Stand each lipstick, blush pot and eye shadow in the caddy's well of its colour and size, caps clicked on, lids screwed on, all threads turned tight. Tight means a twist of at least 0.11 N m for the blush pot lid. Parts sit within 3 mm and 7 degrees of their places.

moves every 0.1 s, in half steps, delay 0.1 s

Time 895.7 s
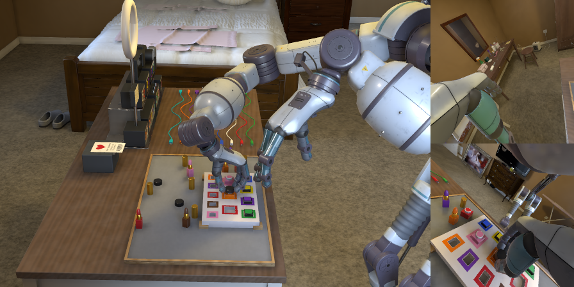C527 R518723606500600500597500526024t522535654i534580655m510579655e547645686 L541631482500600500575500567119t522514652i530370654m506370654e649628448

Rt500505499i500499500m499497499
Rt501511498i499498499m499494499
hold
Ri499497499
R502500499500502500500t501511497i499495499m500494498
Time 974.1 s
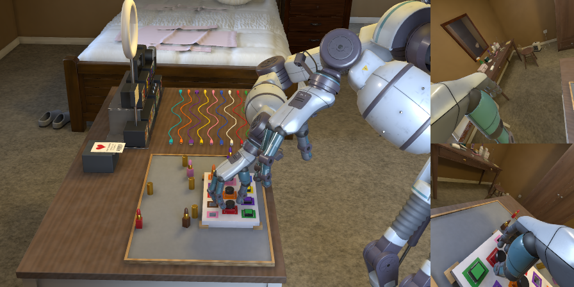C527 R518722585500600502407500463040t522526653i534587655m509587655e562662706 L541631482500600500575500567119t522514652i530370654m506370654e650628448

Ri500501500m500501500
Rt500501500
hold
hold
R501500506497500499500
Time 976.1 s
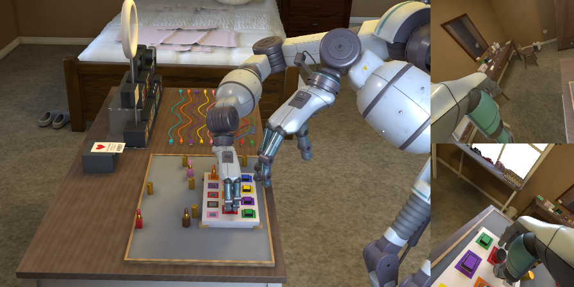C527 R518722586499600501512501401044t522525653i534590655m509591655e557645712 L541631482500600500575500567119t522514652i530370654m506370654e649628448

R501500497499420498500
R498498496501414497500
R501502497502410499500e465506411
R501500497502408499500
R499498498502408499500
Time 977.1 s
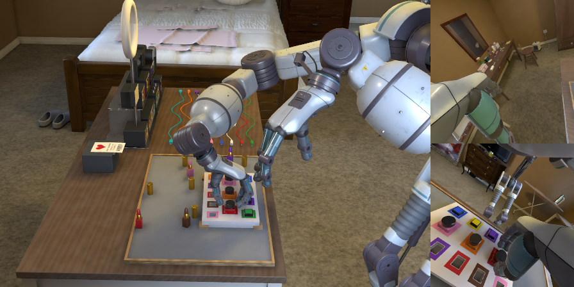C527 R518723585501600499600499508036t522530653i534585655m509587655e544646674 L541631482500600500575500567119t522514652i530370654m506370654e649628448

R500500500503472501500i500494500m500495500
R500500500503488501500t499505500i500494500m500495500
Rt499505500i500494500m500495500
Rt500505500i500494500m500495500
Rt500502499i500498499m500499499
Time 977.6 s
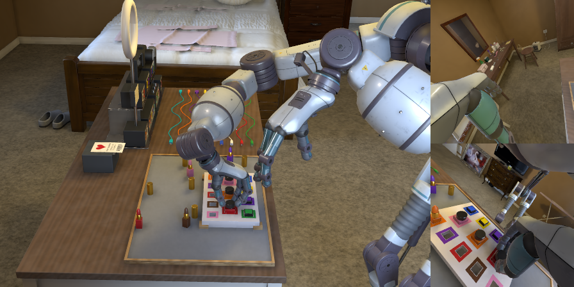C527 R518723585500600500597500526023t521535654i534577655m509580655e543645668 L541631482500600500575500567119t522514652i530370654m506370654e649628448

Rt501508497i499496498m500497498
Rt501515496i499494497m499494497
Rt502518495i498492497m499492497
hold
R500500500500508500500t501512497i499494499m500494498
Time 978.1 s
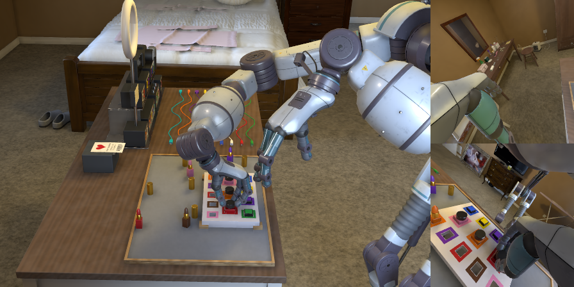C527 R518723585500600500597500526020t522537653i534575654m509579654e543645668 L541631482500600500575500567119t522514652i530370654m506370654e649628448

R500500500500518500500t501510498i499495499
R500502500500532500500
R501500502500546500500e508506536
R500500500498556501500t501512497
R500502500497562499500t501514496i499494498
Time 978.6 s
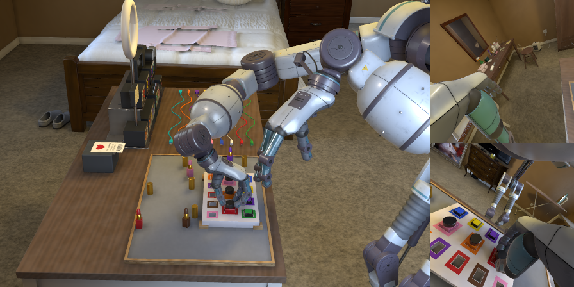C527 R518723585500600501600500499021t521536653i533575655m509579654e544646672 L541631482500600500575500567119t522514652i530370654m506370654e650628448

R501502502499566498500t501515496i499493498m500493498e514508562
R500502500500566500500t501516496
R500502500498564501500m500492497
R500502500497566499500
R498502501497566499500e524500570
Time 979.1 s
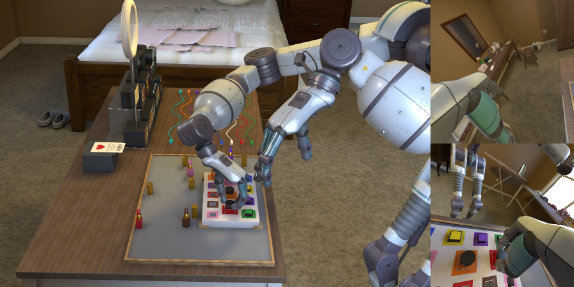C527 R518723585500600501582501443020t521537653i534575655m509580654e548648687 L541631482500600500575500567119t522514652i530370654m506370654e650628448

R498502501498566501500
R498502501498566501500
R500502500498566501500
R498502501498564501500e523486558
R499502503498564501500
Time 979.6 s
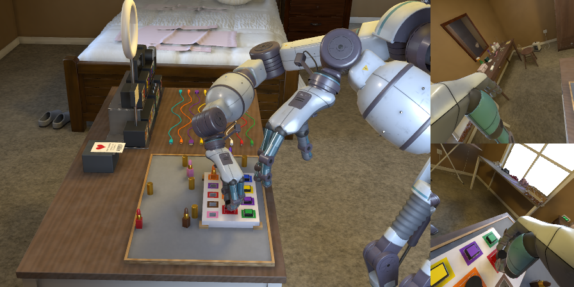C527 R518723585501600501536501407020t521537653i534575655m509580654e554647704 L541631482500600500575500567119t522514652i530370654m506370654e650628448

R498502501498566501500
R500504500498566501500
R500502500499564503500e522508532
R501504502499562503500
R501504502500562500500e521528517
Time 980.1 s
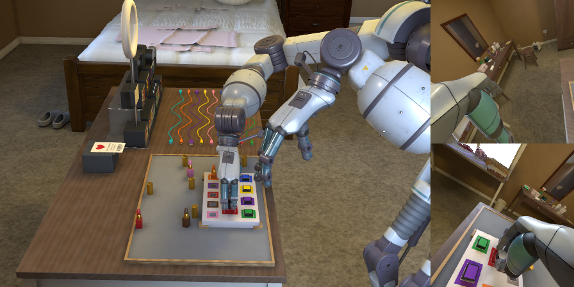C527 R519723585501600500478501403020t521537653i534575655m509580654e559645714 L541631482500600500575500567119t522514652i530370654m506370654e650628448

R499504503500564500500
R498504501501566502500
R498504501501566502500
R499504503501566502500
R499504503503566501500e500538471
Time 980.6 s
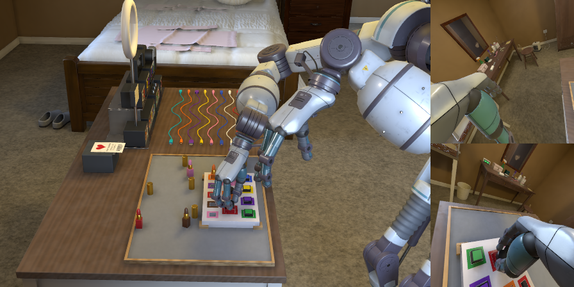C527 R518723585501600499427500431020t521537653i534575655m509580654e563653716 L541631482500600500575500567119t522514652i530370654m506370654e650628448

R499504503503566501500
R500504500503566501500
R499504503503564501500e491538447
R499504503504560500500
R499504503504550500500
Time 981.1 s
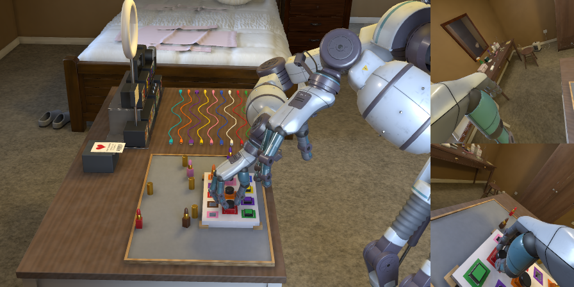C527 R518723585500600498401500483020t521537653i534575655m509580654e563663707 L541631482500600500575500567119t522514652i530370654m506370654e649628448

R501506502504538498500t502514496
R501504502504522498500t501507499i499497499m500496499
R501502502t500499500i500501500m500500501
R501500502m500501500
R501500502502500499500i500501500
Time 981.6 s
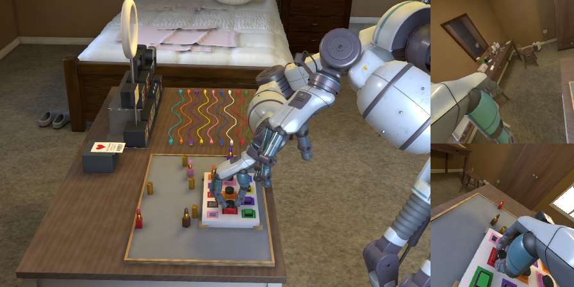C527 R518723585500600499400500507023t521535653i534576655m510581655e561669698 L541631482500600500575500567119t522514652i530370654m506370654e649628448

R501500502500492500500t500500499i500501500m500501499
R501500502500476500500t500499500i500502500m500502500e500480524
R501500502500456500500t500495500i500506500m500506500
R499500503500436500500t500490500i500512499m500509500
R501500502500420500500i500512500m500508500e508452565
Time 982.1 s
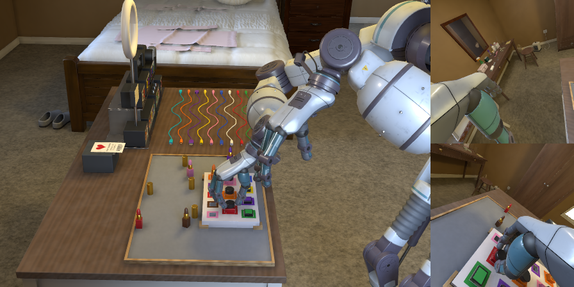C527 R518723585500600500401500484030t521532653i534581655m510585655e562665703 L541631482500600500575500567119t522514652i530370654m506370654e650628448

R498498501497412499500t500495500i500507500m500504500
R498500501497412499500
R498498501497418499500e498448534
R500498500497424499500
R498498501496430497500e484446508
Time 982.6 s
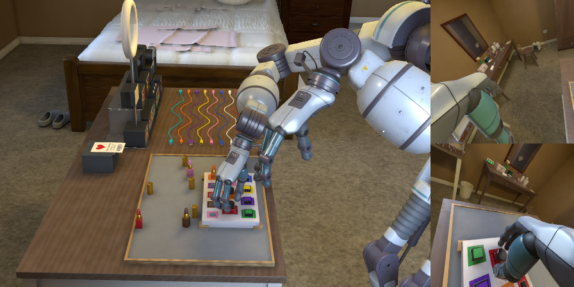C527 R519723585500600501439501420045t521525653i534590655m510591655e562653716 L541631482500600500575500567119t522514652i530370654m506370654e650628448

R498500501498434496500
R496496500499438498500
R497498499499438498500
R498500501499436498500
R497498499497432499500
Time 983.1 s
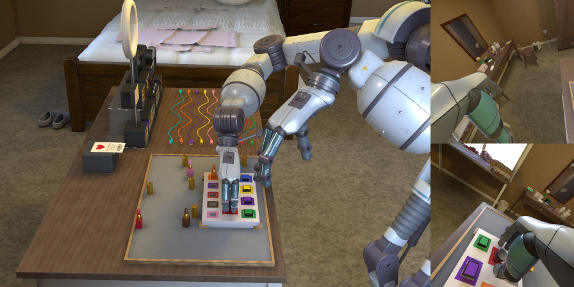C527 R518723586500600501494501400045t521525653i534590655m510591655e558644714 L541631482500600500575500567119t522514652i530370654m506370654e650628448

R499498498499426498500
R499498498499420498500
R499500498499414498500
R499500498502410499500
R498498496502408499500e464500404
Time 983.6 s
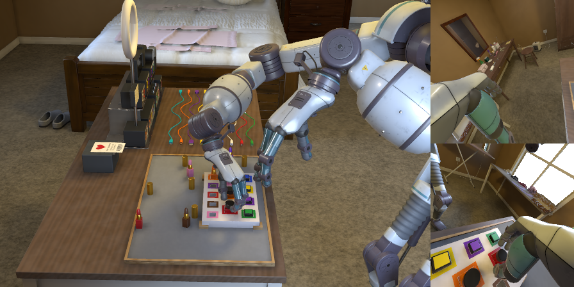C527 R518723586500600500567500426045t521525653i534590655m510591655e552649697 L541631482500600500575500567119t522514652i530370654m506370654e649628448

R498496496502406499500
R501498497502406499500
R501500497503406501500t500502500i500498500m499498500e473486404
R499498498503412501500t500505500i500495500m499495500
R498496496503420501500t500505500m500495500
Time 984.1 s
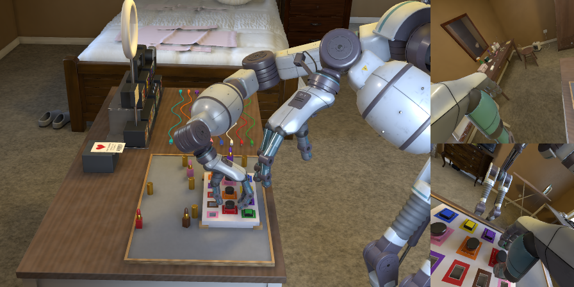C527 R518723586500600499600500493043t521526653i534589655m509590655e546648678 L541631482500600500575500567119t522514652i530370654m506370654e649628448

R499500498504436500500t500505500i500495500m500495500e487484444
R500500500504456500500t500504500i500495500m500495500
R500500500503476501500t500504500i500495500m500495500
Rt500504500i500495500m500495500
R500500500t500504500i500495500m500495500
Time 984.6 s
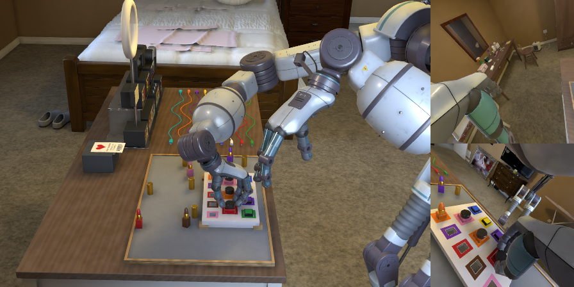C527 R518723585500600500594500534028t522533653i534581655m509582655e543645667 L541631482500600500575500567119t522514652i530370654m506370654e649628448

Rt500504500i500495500m500495500
Rt500499500i500495500m500499500
Ri499494500
Rt500507498i499498499m500496498
Rt501514497i499496498m500493497
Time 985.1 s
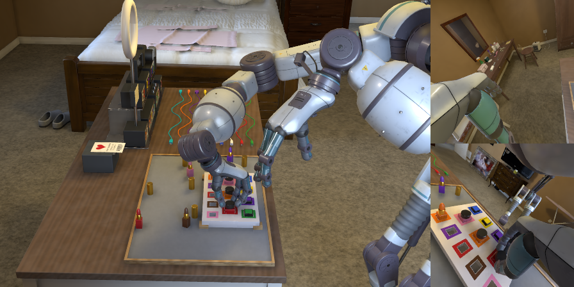C527 R518723585500600500594500534024t522533653i534575655m509579655e543645666 L541631482500600500575500567119t522514652i530370654m506370654e649628448

R500500500500502500500t501515497
R500500500500510500500t501513497
R500500500500520500500
R500500500499534498500
R500500500499546498500i499495499m499493498
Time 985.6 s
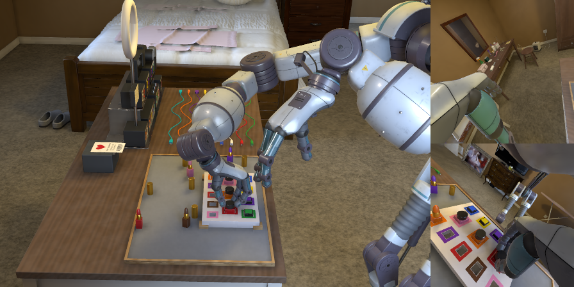C527 R518723585500600501597500524021t522536653i534576654m509579655e543646668 L541631482500600500575500567119t522514652i530370654m506370654e649628448

R500500500500556500500e510506544
R501500502498560501500t501513496i499494498
R501500502498562501500t501515496i498493498m500492497
R501502502499562498500t501516496m500491497
R498500501497562499500i498493498e516504563
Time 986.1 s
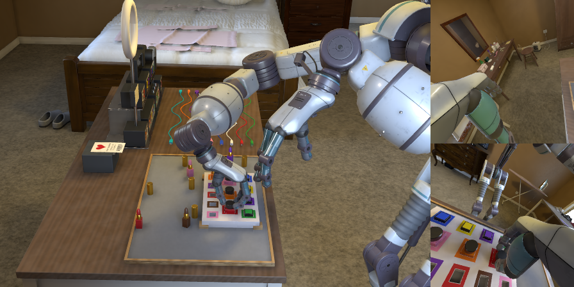C527 R518723585500600501596500472020t521536653i534576655m509579655e546648679 L541631482500600500575500567119t522514652i530370654m506370654e650628448

R498500501498562501500m500491496
R500502500498562501500
R500502500498562501500
R499502503498562501500e523496564
R498502501498562501500
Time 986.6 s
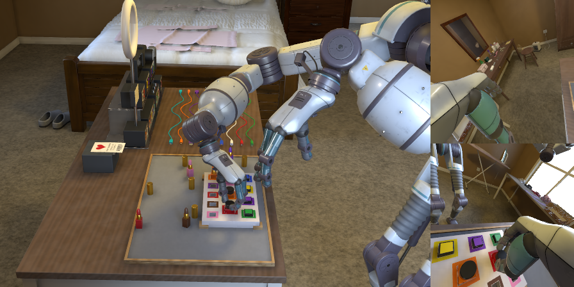C527 R518723585500600501566501425020t521536653i534576655m509578655e551649695 L541631482500600500575500567119t522514652i530370654m506370654e650628448

R500502500498562501500
R501502502498562501500
R499502503498562501500e520484552
R499502503498562501500
R498502501498562501500
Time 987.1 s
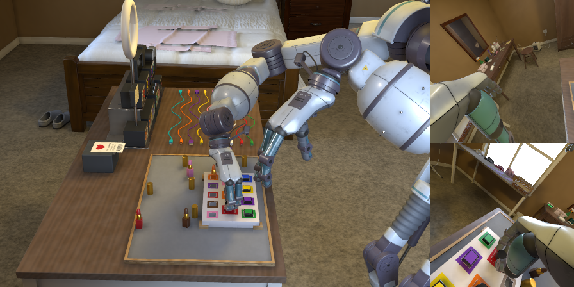C527 R518723585501600501515501401020t521536653i534576655m509579654e556647709 L541631482500600500575500567119t522514652i530370654m506370654e650628448

R499502503498560501500
R501502502499554503500
R499502503501546502500
R498504501501540502500
R498504501500540500500
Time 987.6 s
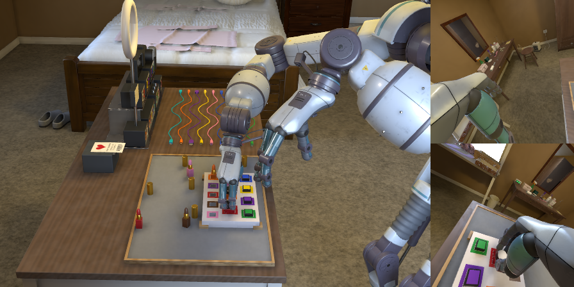C527 R518723585501600500467501406020t521536653i534576655m509579654e560645716 L541631482500600500575500567119t522514652i530370654m506370654e650628448

R499502503500540500500
R499504503501540502500
R498504501501540502500e505518496
R499504503501540502500
R497502504503540501500t505516496
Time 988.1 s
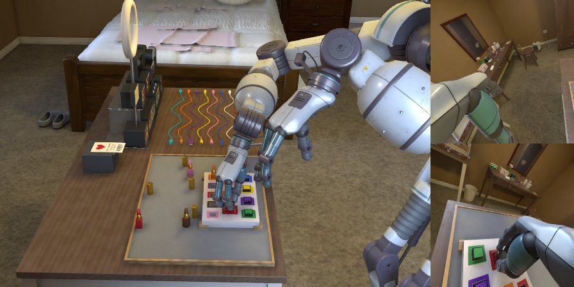C527 R519723585501600499435500424020t519537653i534575655m510579654e562650716 L541631482500600500575500567119t522514652i530370654m506370654e650628448

R499504503503540501500
R499504503503542501500
R497502504503540501500
R497504504502530499500
R497502504500520500500t507516496
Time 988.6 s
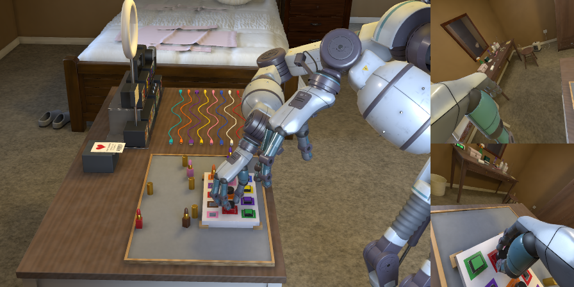C527 R519723585500600500413500450020t518537653i534575655m510579655e562656712 L541631482500600500575500567119t522514652i530370654m506370654e650628448

R500500500500496500500
hold
hold
Rt509516496m499490497
hold
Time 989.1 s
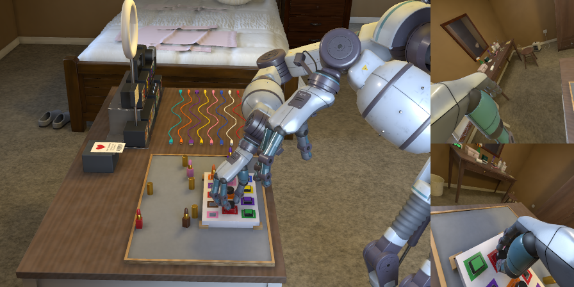C527 R518723585501600499413500450020t518537653i534575655m510579655e562657712 L541631482500600500575500567119t522514652i530370654m506370654e650628448

Rt507512497i499495498m499492497
Rt502504499i500498499m500498499
R501498502t499500500i500501500m500501500
Rt500499500
Ri499501500m500501500
Rt501499500i500501500
Rt501497500i500503500m500503499
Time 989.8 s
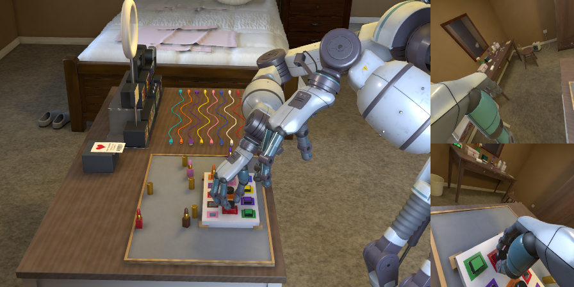C527 R519723585501600499413500450024t518534653i534577655m509581655e563657712 L541631482500600500575500567119t522514652i530370654m506370654e650628448

Rt502493500i500509500m500506499
R500498500t502492500i500512500m500508500
R499486498t502495500i500509500m500505500
R499472498i500504500
R500452500t501500500
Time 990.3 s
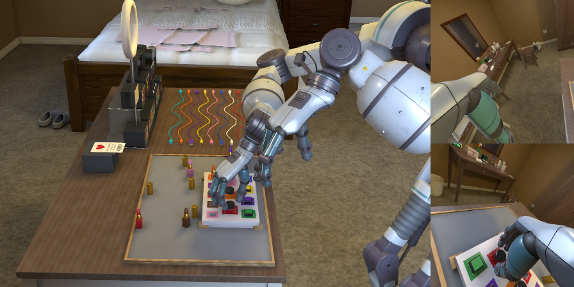C527 R519722585501600499413500450041t520527653i534588655m509588655e562657712 L541631482500600500575500567119t522514652i530370654m506370654e650628448

R500440500e488472503
R500448500
R502472499
R501490497
R499496498
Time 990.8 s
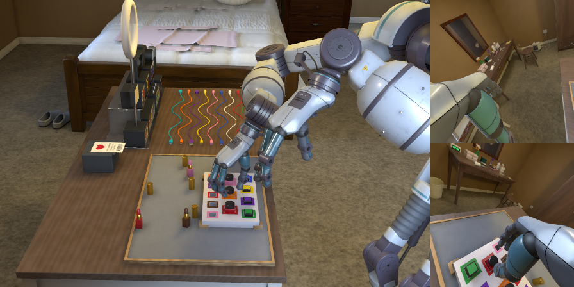C527 R519710585500600499413500451041t521527653i534589655m509588654e561652713 L541631482500600500575500567119t522514652i530370654m506370654e649628448

hold
hold
hold
Rt500496501i499506501m499496498
Rt500484502i496519502m498480484
Rt500472502i493531501m498468463
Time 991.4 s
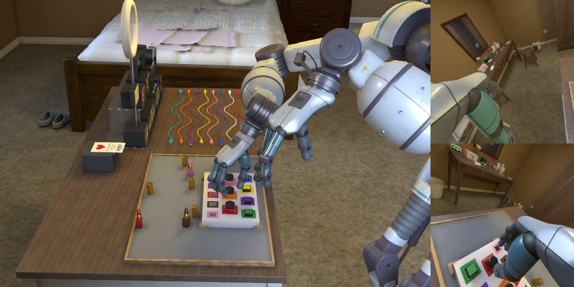C527 R518710585501600499413500450044t521525654i533592655m509586653e560652713 L541631482500600500575500567119t522514652i530370654m506370654e649628448

Rt501469499i490532498m500471451
Rt501477497i493518497m501486461
Rt501485497i495511497m501497476
Rt500492498i497505498m500500489
Rm500500494
